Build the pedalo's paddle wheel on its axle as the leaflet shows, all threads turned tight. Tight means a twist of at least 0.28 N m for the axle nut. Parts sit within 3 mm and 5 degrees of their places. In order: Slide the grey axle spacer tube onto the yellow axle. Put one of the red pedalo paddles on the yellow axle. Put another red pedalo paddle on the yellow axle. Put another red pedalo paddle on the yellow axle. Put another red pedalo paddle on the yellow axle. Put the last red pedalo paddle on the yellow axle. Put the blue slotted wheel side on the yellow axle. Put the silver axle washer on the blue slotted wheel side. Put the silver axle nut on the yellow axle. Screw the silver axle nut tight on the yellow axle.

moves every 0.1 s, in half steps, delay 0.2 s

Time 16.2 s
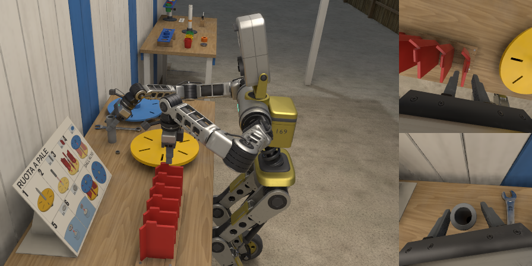C529 R404706622436574480470500596068e495681675 L482682526500600500505500600030e537646482

R500500500500500500460
R500500500500500500461
hold
hold
R500478500
R500450500
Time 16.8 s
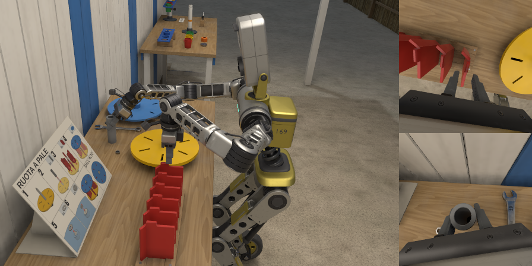C529 R404706622436574480470501596039e495681675 L482682526500600500505500600030e537646482

R503418499
R508398498
R520384493500496500500
R536382485500494500500e496448495
R554388477500492500500
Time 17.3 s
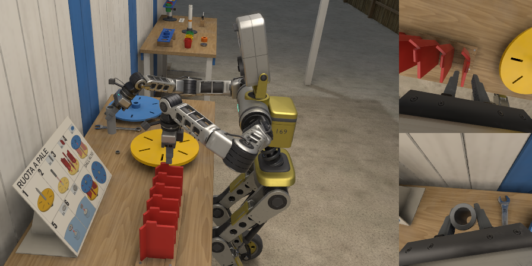C529 R405687621436574480470501595039e494670674 L482683526500600500505500600030e537646482

R567398471500490500500
R577404469502490501500
R582408468500488500500
R588414464500488500500
R593422460500488500500
